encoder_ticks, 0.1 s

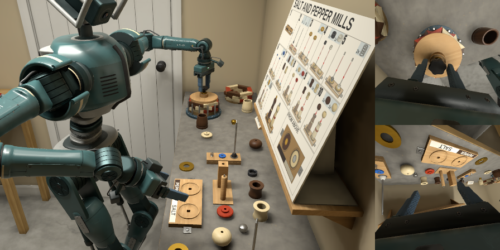R joints 114 90 -135 128 -84 24 -24, 406 -246 145, 51 60 -62, -77 64 -1, 94. L joints 104 108 -105 110 -96 90 -18, 278 541 136, 1 2 -100, -35 -93 -2, 48. Torso joints 456. Base. Camera 646 -853 662, -28 85 -45, 95 31 0
3343,3072,516,3505,1090,2319,1773,94,3235,3276,849,3298,957,3067,1841,48,456,0,0,2048

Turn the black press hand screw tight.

3341,3071,514,3504,1090,2315,1772,94,3234,3277,848,3299,956,3067,2194,48,457,0,0,2048
